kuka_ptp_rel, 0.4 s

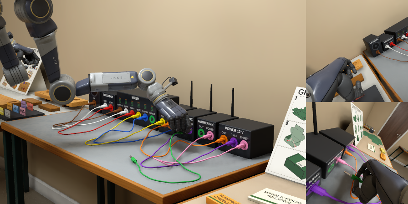R joints 3 22 30 72 -44 -62 70, 493 -493 56, 21 -8 -97, 0 -100 8, 0, tips 18 36 106, 18 57 108, 7 45 63, -10 43 56, -22 41 51. L joints 18 25 56 108 29 -115 -56, 358 421 211, 14 -20 -97, -99 3 -15, 12, tips 17 -27 106, 17 -66 108, 6 -43 74, -10 -40 66, -22 -39 59. Torso joints 681. Base. Camera -628 -1669 504, 63 75 -20, 77 -64 0

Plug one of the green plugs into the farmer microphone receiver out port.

R: PTP_REL {A1 0.29, A2 0.26, A3 0.04, A4 -0.27, A5 -0.01, A6 0.19, A7 -0.24}
R: GRIP(0.0)
L: GRIP(12.7)
